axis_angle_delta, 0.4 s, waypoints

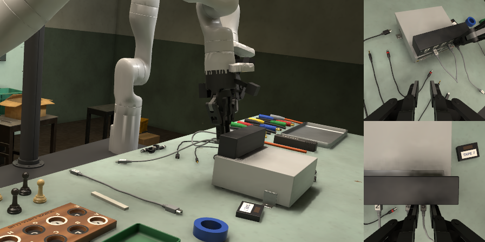R 508 69 128, 20 -2 -98, -6 -100 1, 21. L 453 257 169, 34 -41 -85, -48 -85 21, 21. Camera 853 -903 340, -42 89 -19, 89 44 11

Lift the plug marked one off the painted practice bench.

right position: -3.2 -0.6 3.4; rotation: 0.03 0.75 0.67 8.0
left position: -1.1 -0.2 0.4; rotation: -0.39 -0.40 -0.83 10.2
